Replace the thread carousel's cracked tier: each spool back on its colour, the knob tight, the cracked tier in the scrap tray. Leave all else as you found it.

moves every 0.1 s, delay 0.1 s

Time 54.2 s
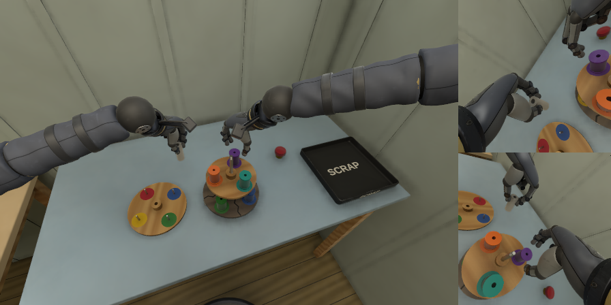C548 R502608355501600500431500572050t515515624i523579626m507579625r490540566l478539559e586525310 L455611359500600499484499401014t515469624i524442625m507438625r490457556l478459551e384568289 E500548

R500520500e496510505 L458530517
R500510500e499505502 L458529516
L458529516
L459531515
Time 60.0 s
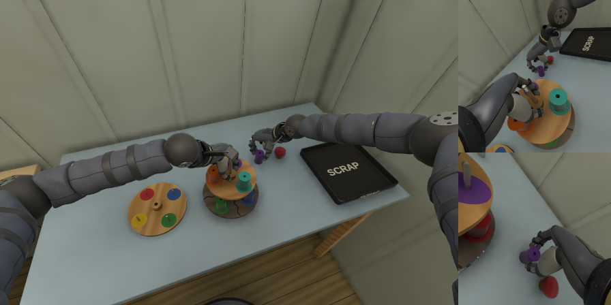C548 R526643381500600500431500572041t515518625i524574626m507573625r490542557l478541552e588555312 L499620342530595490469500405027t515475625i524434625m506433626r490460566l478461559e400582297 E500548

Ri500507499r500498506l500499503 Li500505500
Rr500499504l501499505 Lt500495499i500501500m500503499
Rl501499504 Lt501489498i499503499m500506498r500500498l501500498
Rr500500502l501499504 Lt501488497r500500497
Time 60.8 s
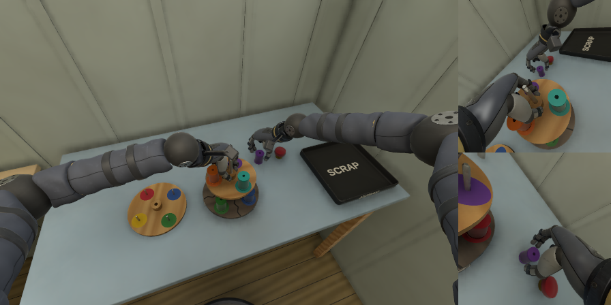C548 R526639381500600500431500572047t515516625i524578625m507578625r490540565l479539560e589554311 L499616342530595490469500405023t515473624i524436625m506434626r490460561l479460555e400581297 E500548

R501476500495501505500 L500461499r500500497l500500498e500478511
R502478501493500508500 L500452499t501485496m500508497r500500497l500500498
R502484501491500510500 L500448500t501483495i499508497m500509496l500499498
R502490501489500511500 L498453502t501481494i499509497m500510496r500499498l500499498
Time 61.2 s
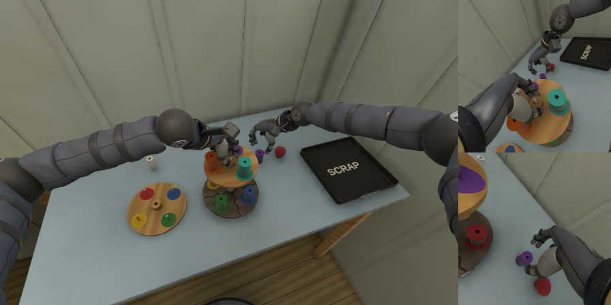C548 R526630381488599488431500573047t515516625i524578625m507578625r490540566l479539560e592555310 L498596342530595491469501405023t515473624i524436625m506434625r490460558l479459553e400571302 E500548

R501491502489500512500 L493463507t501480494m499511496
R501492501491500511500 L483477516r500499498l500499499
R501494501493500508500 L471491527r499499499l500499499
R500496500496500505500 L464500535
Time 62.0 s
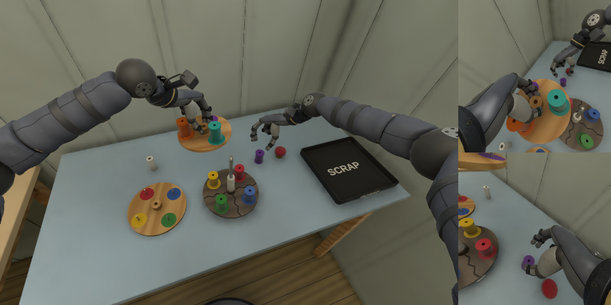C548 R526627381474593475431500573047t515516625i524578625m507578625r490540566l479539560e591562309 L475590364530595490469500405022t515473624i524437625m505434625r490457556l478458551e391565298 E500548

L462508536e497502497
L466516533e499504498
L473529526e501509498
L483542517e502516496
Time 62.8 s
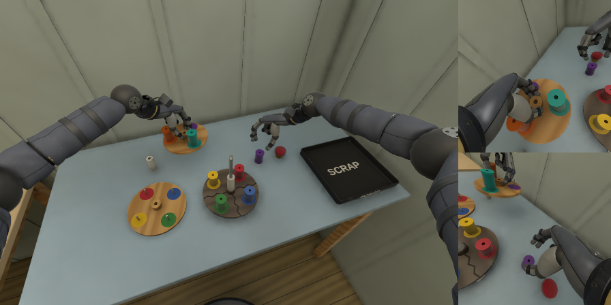C548 R526627381474593475431500573047t515516625i524578625m507578625r490540566l479539560e591562309 L458620380530595490469500405022t515473624i524437625m505434625r490457556l478458551e392576295 E500548

L501553499
L500549499
L500542500
L500530500
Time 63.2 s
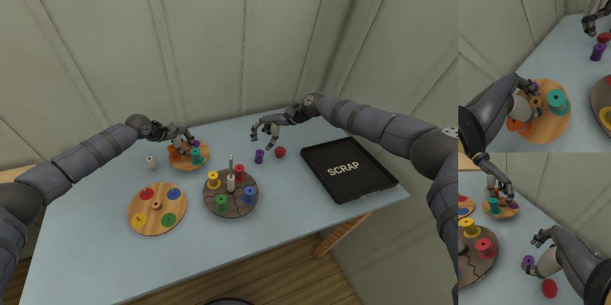C548 R526627381474593475431500573047t515516625i524578625m507578625r490540566l479539560e591562309 L459641380530595490469500405022t515473624i524437625m505434625r490457556l478458551e396585293 E500548

L500518499
L500508500
hold
L500500500
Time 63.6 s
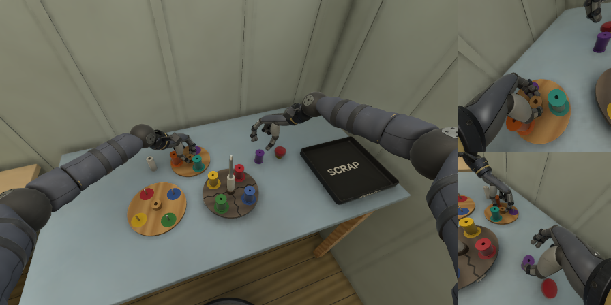C548 R526627381474593475431500573047t515516625i524578625m507578625r490540566l479539560e591562309 L459646380530595490469500405022t515473624i524437625m505434625r490457556l478458551e398587293 E500548

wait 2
Rt500502500i500499500m500499500 Lt501489497i499504499m500506498
Rt501508499i499497500m500497499l500500499 Lt501500500i500501500m500501500
Rt500504500i500497500m500497500l501500500 Lt500502500i500499500m500499500
Rt500505499i500497500m500497500 Lt500502500i500497500m500497500
Rt500512498i500493499m499493499r500500498l500500498 Lt500503500i500496500m500496500
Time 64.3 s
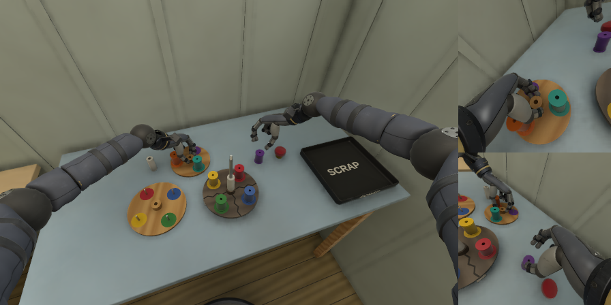C548 R526627381474593475431500573040t515521624i524576625m507575625r490540566l479539559e591562309 L459646380530595490469500405026t515475624i524435625m505433625r490457556l478458551e398587293 E500548

Rt500502500i500499500m500499500r499500500l499500500 Lt500507500i500491500m500492500r500501502l500501501
Rt500496500i500500501l500500501 Lt500507500i500491500m500493500r500504503l500500503
Rt500492501i500502501r500500502 Lr500501505l500501503
Lm501498500r500501503l501502506
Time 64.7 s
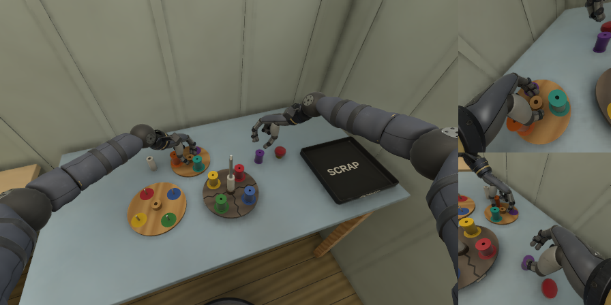C548 R526627381474593475431500573035t515523624i524574626m507573625r490540565l479539559e591562309 L459646380530595490469500405041t515482624i524426625m506425625r490459558l478459553e398587293 E500548

Li500499500r500499505
R496499495 L500494499l500500503
R490497486 L500484499r500499503l500500502e494491501
R482493474e513484495 L501473498501503501500r500500502e491486502
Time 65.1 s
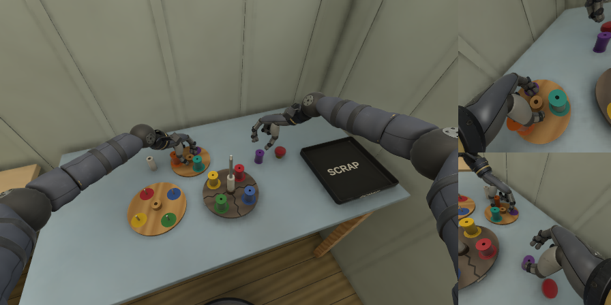C548 R525627380474593475431500573038t515520624i524574626m507573625r490540566l479539560e593561308 L459644380530595490469500405044t515483624i524424625m506424625r490459564l478460558e397586293 E500548

R475490463 L502468494501507502500
R470489456 L503471490502511504500r500501501
R468489454 L504480488502514505500r500501501
R468489455e500469501 L505488486503516506500e498496501
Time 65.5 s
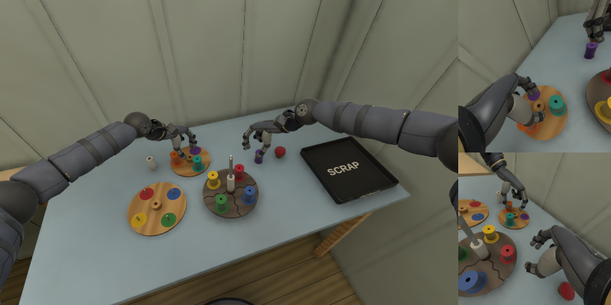C548 R512622362474593476431500573039t515520624i524574626m507573625r490540566l479539560e598551307 L460632376523597489455501411044t515483624i524424625m506424625r490459565l478461559e394580294 E500548

R467490456 L505492485504517506500e496493500
R470495459 L504492485504517506500
R477505466e487485506 L504491485504516506500
R485515478e494506504 L505492485504516505500
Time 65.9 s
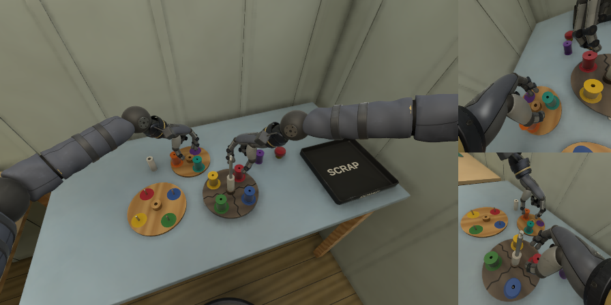C548 R501621345474594476431500572039t515520624i524574626m507573625r490540566l479539560e594539309 L461628370511599491435501424044t515483624i524424625m506424625r490460566l478461559e392578293 E500548

R494523490e498520503 L506493486505517505500
R499521498e499520502 L506493486505517505500
Re499511501 L505493485505516504500
R500502500 L503498487505513503500
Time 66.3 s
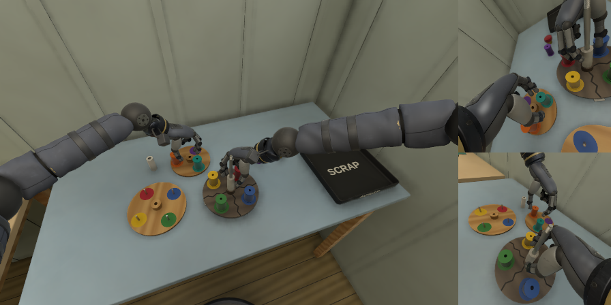C548 R499628342474593475431500573039t515520624i524574626m507573625r490540566l479539560e593545309 L463625365503600496420500440044t515483624i524424625m506424625r490460566l478461559e390576292 E500548

L501506490503509502500
L501508495502505501500
hold
L501501500500501500500
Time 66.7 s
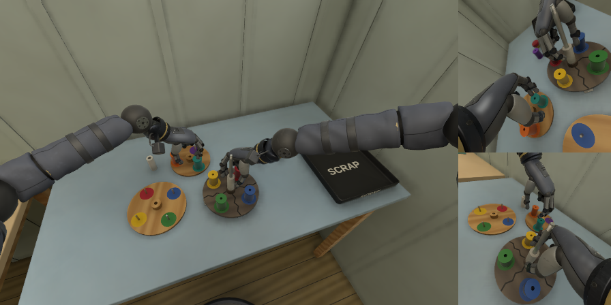C548 R499627342474593475431500573039t515520624i524574626m507573625r490540566l479539560e593544309 L464627362500600501413501450044t515483624i524424625m506424625r490460566l478461559e390577292 E500548

L500500500
hold
hold
Rt500506500i500493499m500495500
hold
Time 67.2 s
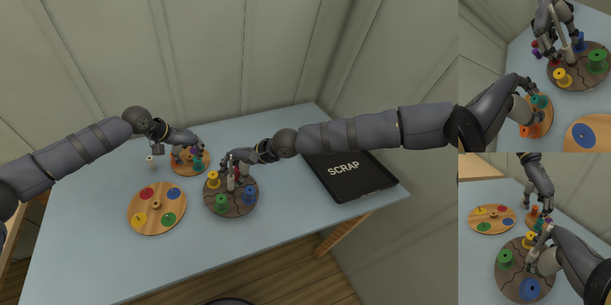C548 R499627342474593475431500573038t515520624i524573626m507573625r490540566l479539560e593544309 L464627362500600500413501451044t515483624i524424625m506424625r490460566l478461559e390577292 E500548

Ri500494500m500495500
Rt500504500i500496500m500495500
Rt500504500i500496500m500495500
Rt500504500i500495500m500495500
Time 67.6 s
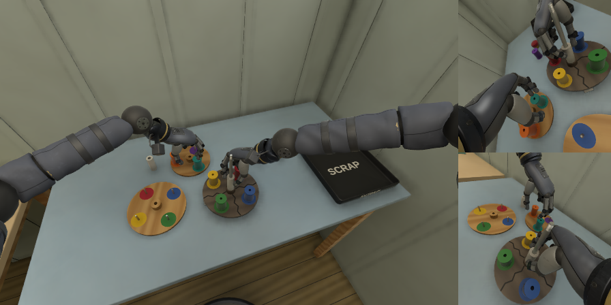C548 R499627342474593475431500573024t515527624i524565625m507566625r490540566l479539560e593544309 L464627362501600500413501451044t515483624i524424625m506424625r490460566l478461559e390577292 E500548

Rt500504500i500496500m500495500
Rt499504500i500495500m499500500
Rt499500500i500499500m500499500
Rt500508498i499497499m500495498r500500499l500500499
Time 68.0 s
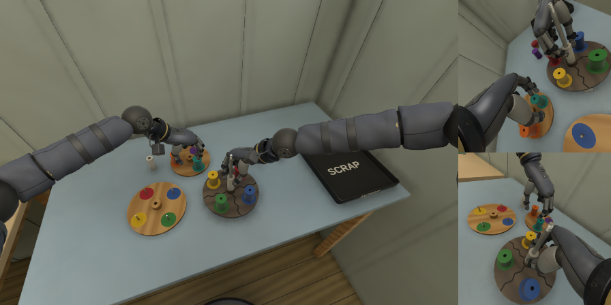C548 R499627342474593475431500573018t515530625i524561626m506564626r490540566l479539560e593544309 L464627362501600500413501451044t515483624i524424625m506424625r490460566l478461559e390577292 E500548

Rt502516495i498493498m500491497r500500497l500500497
Rt502518494i498491497m499490496l501500497
R500495500t502519494i499491497m499489496r500500497
R500488500i499491497r500500497l501501497
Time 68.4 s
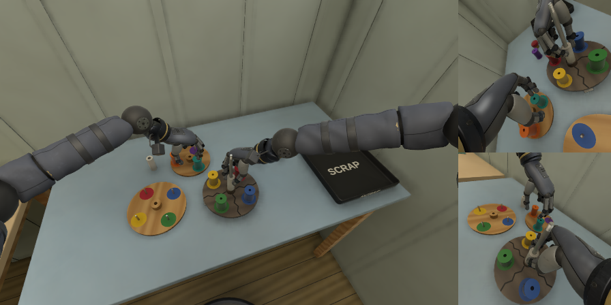C548 R499627342474593475431500573015t515532624i523560625m506563625r490540564l479539557e593544309 L464627362501600500413501451044t515483624i524424625m506424625r490460566l478461559e390577292 E500548

R500475500r500500497
R500462500r500500497l500500498
R500452500r500500497l500500498e509475492
R500447500e509474491
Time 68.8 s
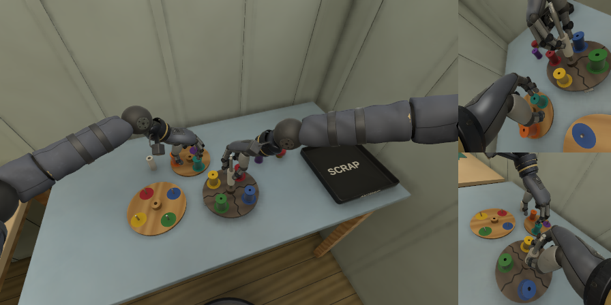C548 R499613342474593476431500573015t516531624i524560625m506562625r491540560l479540554e596537307 L464627362501600500413501451044t515483624i524424625m506424625r490460566l478461559e390577292 E500548

R500446500r500501497l500501498e507476491 L502495497
R500446500e506479491 L505486493
R501450500e505481491 L511474487
R501458499t501519494r499501499l500501499e504483492 L518467477
